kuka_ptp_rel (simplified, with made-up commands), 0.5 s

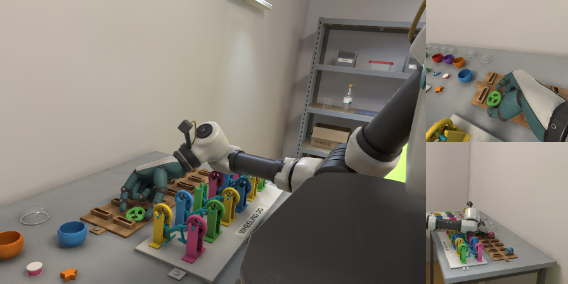R joints 20 23 65 -109 65 163, 522 -180 25, -14 65 -75, 99 17 -5, 31, tips 15 15 124, 15 79 125, 6 44 74, -10 40 66, -22 39 60. Torso joints 342. Base. Camera 87 286 359, 48 -84 -26, -85 -51 10

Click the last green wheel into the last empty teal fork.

PTP_REL {A1 -1.62, A2 0.06, A3 3.63, A4 -2.82, A5 -2.19, A6 2.88}
GRIP(31.8)
